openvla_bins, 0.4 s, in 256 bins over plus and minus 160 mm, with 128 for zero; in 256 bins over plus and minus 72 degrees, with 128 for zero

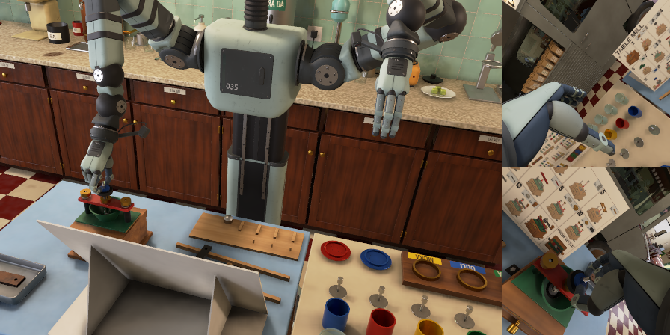R -357 52 1056, -6 86 51, -26 49 -83, 10, tips 14 23 91, 15 54 92, 5 38 53, -8 36 47. L 242 -89 832, -6 86 51, 25 -48 84, 81, tips 13 10 103, 18 -89 104, 3 -89 105, -11 -90 102. Base. Camera 776, 6 -86 -51

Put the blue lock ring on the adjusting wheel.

128 128 128 128 128 128 33 128 122 130 127 134 130 128 128 128 128 128 128 128 128 128 128 128 128 255 128 128 128 128 128 128 128 128 128 128 128 128 128 128 128
